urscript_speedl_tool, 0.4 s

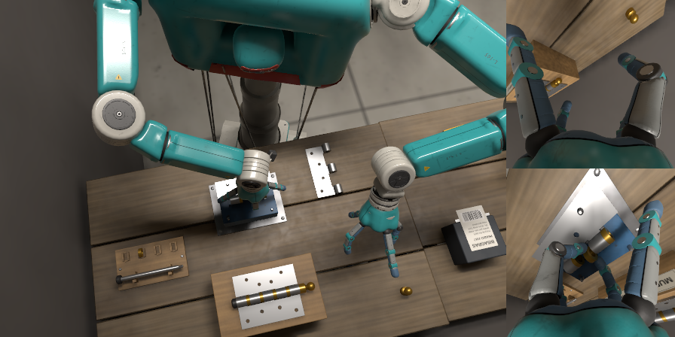R -7 993 264, -2 100 0, 21 1 -98, 19, tips 0 -16 122, 86 0 117, 0 16 122, -85 0 117. L 266 888 116, -3 81 -59, 96 19 21, 99, tips 0 56 123, 94 0 110, 0 -56 123, -94 0 110. Base. Camera 1943, 0 95 32, 100 0 0

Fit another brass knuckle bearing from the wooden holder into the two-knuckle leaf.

speedl(in_tool([0.005, 0.001, 0.024, 0.00, 0.00, 0.00]), a=5) # right
rq_move(246) # right
set_thumb([0.000, 0.000, 0.000]) # right
set_index([0.000, 0.000, 0.000]) # right
set_middle([0.000, 0.000, 0.000]) # right
set_ring([0.000, 0.000, 0.000]) # right
speedl(in_tool([0.000, 0.000, 0.000, 0.00, 0.00, 0.00]), a=5) # left
rq_move(57) # left
set_thumb([0.000, 0.000, 0.000]) # left
set_index([0.000, 0.000, 0.000]) # left
set_middle([0.000, 0.000, 0.000]) # left
set_ring([0.000, 0.000, 0.000]) # left
set_base([0.000, 0.000, 0.000])
